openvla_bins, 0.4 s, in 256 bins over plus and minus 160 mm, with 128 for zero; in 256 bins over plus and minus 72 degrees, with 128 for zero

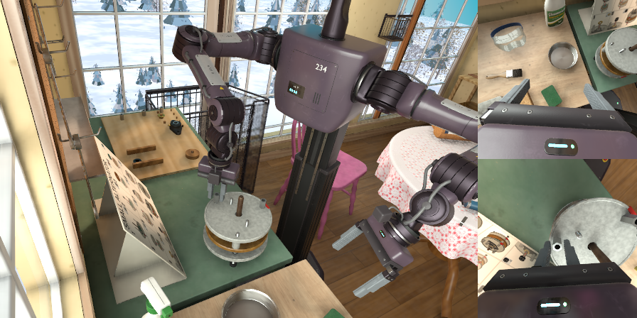R -68 111 1011, -11 81 57, 96 24 -16, 26. L 239 234 722, -64 67 37, -13 -58 80, 110. Base. Camera 836, 11 -81 -57

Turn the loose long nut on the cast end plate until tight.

128 128 128 129 118 121 60 128 128 128 128 128 128 255 128 128 128
